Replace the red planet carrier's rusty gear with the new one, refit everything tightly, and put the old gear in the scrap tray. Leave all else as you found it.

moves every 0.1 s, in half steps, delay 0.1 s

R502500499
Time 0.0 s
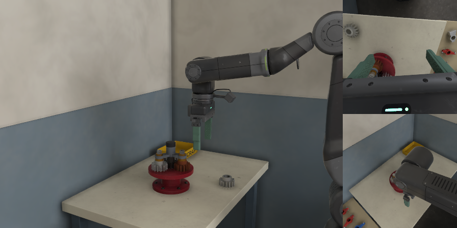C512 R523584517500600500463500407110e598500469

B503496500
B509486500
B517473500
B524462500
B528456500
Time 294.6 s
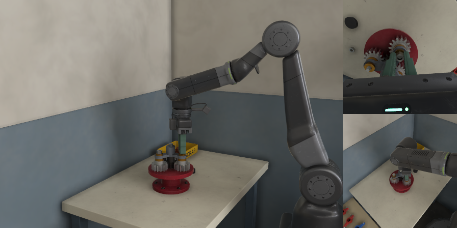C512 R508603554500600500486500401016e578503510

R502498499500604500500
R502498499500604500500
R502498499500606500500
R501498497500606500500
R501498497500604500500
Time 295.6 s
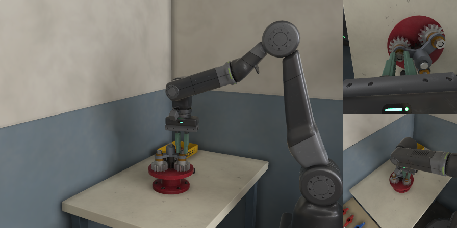C512 R508603554500600500411500546016e578503510

R501498497500604500500
R501498497500604500500
R501498497500604500500
R502498499500606500500
R502498499500602500500
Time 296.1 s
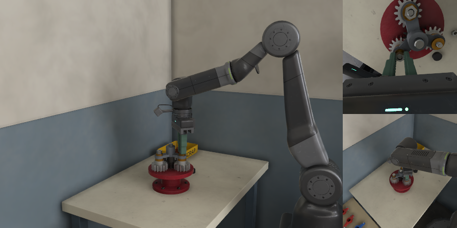C512 R508603554500600500492500600016e578503510

R502498499500568500500
R501498497500526500500
hold
hold
R502498499500500500510
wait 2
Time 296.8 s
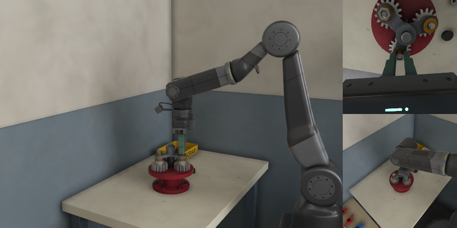C512 R508603554500600500522500597016e578503510

hold
hold
hold
R501498497500484500500
R501498497500446500500
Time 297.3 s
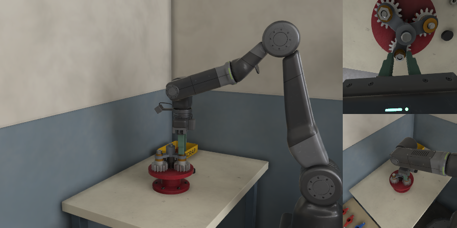C512 R508603554500600500517500598026e578503509

R502500499500414500500
R502500499500402500500
R502498499500402500500
R502498499500402500500
R500498500500400500500
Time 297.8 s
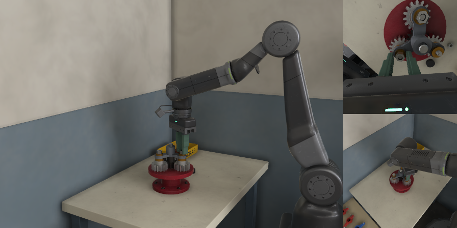C512 R508603554500600500427500569026e578503509

R500500500500400500500
R502500499500402500500
R502498499500402500500
R502498499500400500500
R502500499500400500500
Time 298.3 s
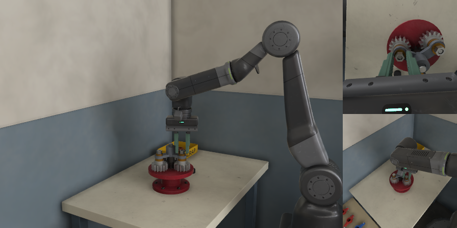C512 R508603554500600500402500480026e578503509

R502500499500402500500
R502498499500402500500
R502498499500402500500
R502498499500402500500
R501498497500400500500
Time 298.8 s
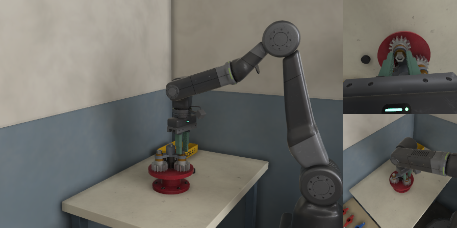C512 R508603554500600500450500413026e578503509

R501500497500400500500
R502500499500402500500
R500498500500402500500
R500498500500400500500
R502500499500400500500
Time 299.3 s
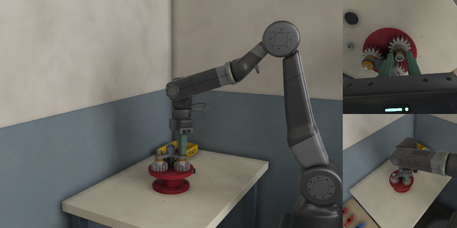C512 R508603554500600500542500409026e578503510

R502500499500418500500
R502498499500456500500
hold
hold
R502498499500502500474
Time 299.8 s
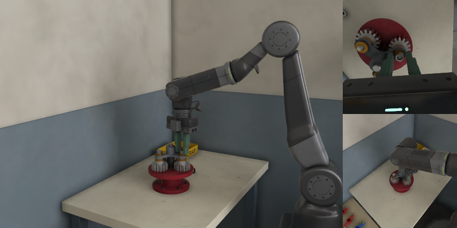C512 R508603554500600500573500432026e578503510

hold
hold
hold
hold
hold
R502500499500514500500
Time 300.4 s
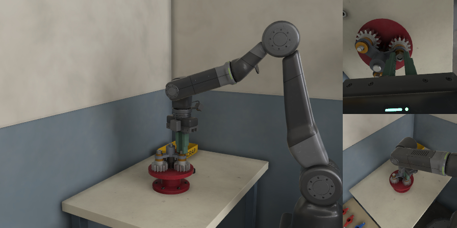C512 R508603554500600500573500432016e578503510

R502500499500554500500
R502500499500586500500
R502500499500598500500
R502500499500598500500
R502500499500598500500
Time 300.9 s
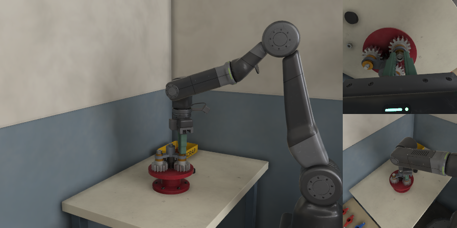C512 R508603554500600500507500400016e578503510

R502500499502600499500
R502500499500600500500
R502500499500598500500
R502500499500598500500
R502500499500598500500
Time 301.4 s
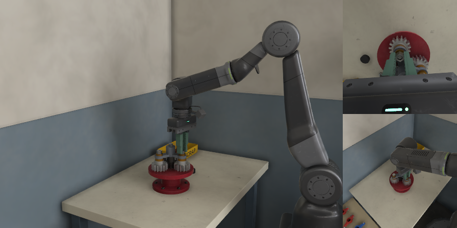C512 R508603554500600500417500444016e578503510

R502500499500598500500
R502500499500600500500
R502500499500600500500
R502500499500598500500
R502500499500598500500
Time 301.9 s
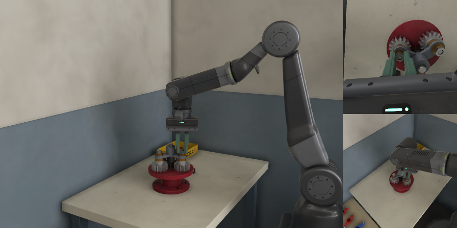C512 R508603554500600500406500535016e578503510

R502500499500598500500
R502500499500598500500
R502500499500590500500
R502500499500570500500
R502500499500552500500
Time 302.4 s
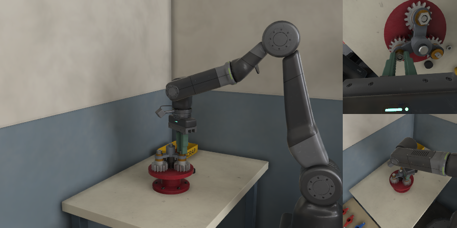C512 R508603554500600500455500589016e578503510

R502500499500546500500
R502500499500546500500
R502500499500546500500
R502500499500546500500
R502500499500546500500
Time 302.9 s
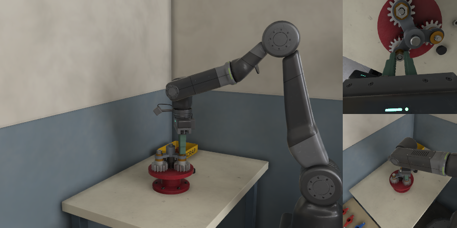C512 R508603554500600500497500600016e578503510

R501500497500540500500
R501500497500524500500
hold
hold
R502500499500502500511
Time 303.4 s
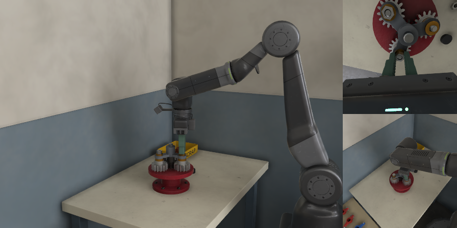C512 R508603554500600500515500599017e578503510

hold
hold
hold
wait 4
R502486499500498500500
R500470500500492500500
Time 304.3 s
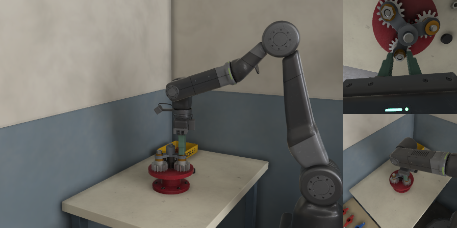C512 R508603554500600500515500599028e578503509

R497460511500464500500
R494458527500436500500
R484468555500422500500
R475482581500416500500
R471492595500412500500
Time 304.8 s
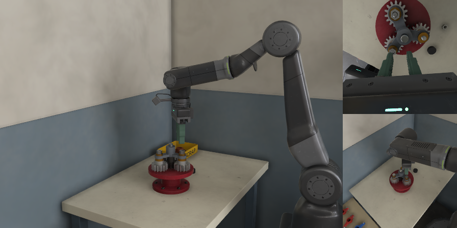C512 R505594563500600500466500594028e575505514

R471496597500410500500
R472500592500408500500
R474506585501406502500
R478516572501406502500
R483530560502408499500
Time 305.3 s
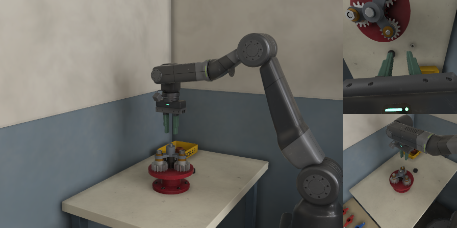C512 R497594588500600499406500533028e562514529

R485548546502408499500
R488564537501406502500
R491578526501408502500
R496590516502410499500
R498592507502416499500
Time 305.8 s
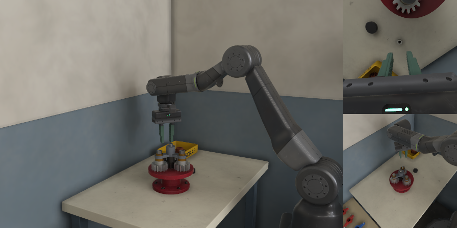C512 R493612600500600500414500448028e553523537

R501584502500428500500
R502560499501448502500
R501536497501468502500
R501514497500484500500
hold
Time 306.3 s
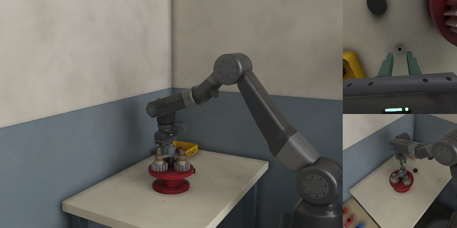C512 R493629600500600500451500413028e549527541

hold
R501498497
R501500497
R502506499
R504514499
R504526499
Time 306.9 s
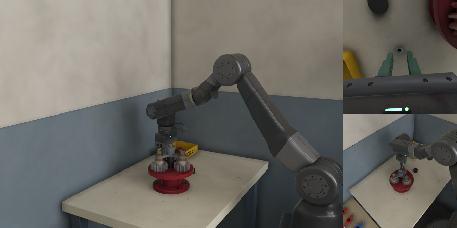C512 R493631600500600500452500412028e549528541

R501532497
R501526497
R501518497
hold
hold
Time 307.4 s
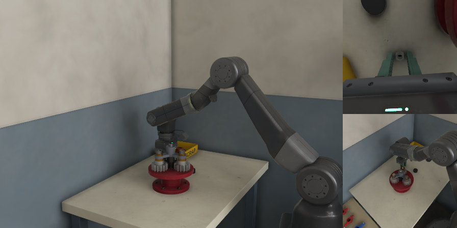C512 R493638600500600500452500412028e547530542

R500498500500500500472
hold
hold
hold
hold
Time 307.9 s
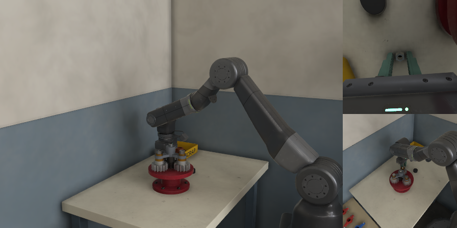C512 R493638600500600500452500412016e547530542

hold
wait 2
R501484497
R501470497501494502500
R501450497501466502500
R502432499500436500500
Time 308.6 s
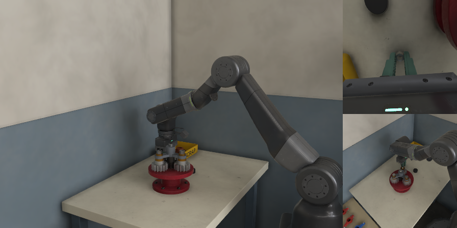C512 R493632600499600500462500407016e549528541

R502416499502420499500
R501410497502414499500
R503408491499410498500
R504412486499408498500
R504422478500408500500
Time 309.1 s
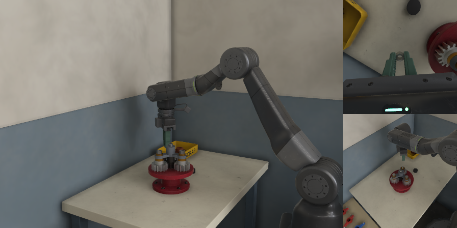C512 R493608599500600500543500410016e555521536

R504432472500408500500
R506446465500408500500
R508458458500410500500
R510468451500410500500
R511480442500408500500
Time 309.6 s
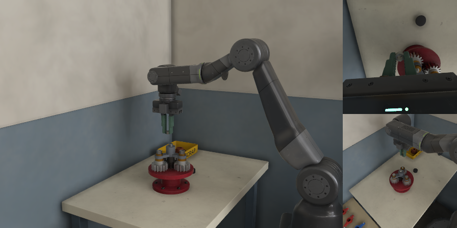C512 R495593587500600500599500484016e562514528

R512494429500410500500
R514506423500412500500
R512518436500416500500
R506526458500424500500
R504526480498448501500
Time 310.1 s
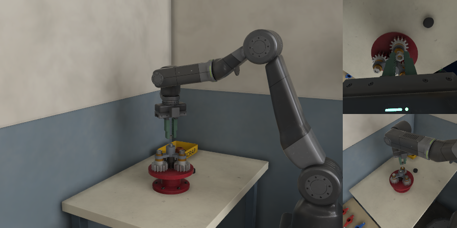C512 R498597572500600501584500554016e568509519

R504518492498472501500
R502508499500488500500
hold
hold
R502498499500500500500
R502500499
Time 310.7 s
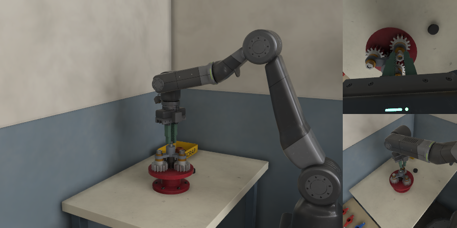C512 R498599571500600500576500565016e567509519

R502502499
R502504499
R502506499
R502508499
R502506499
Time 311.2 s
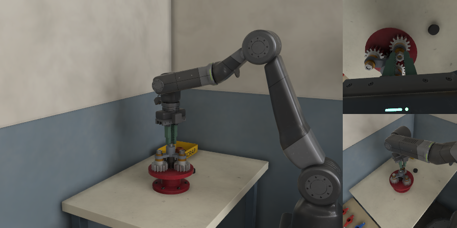C512 R498601571500600500576500565016e567509519

R501504497
R501502497
hold
hold
R502502499500544500500
R502502499500590500500
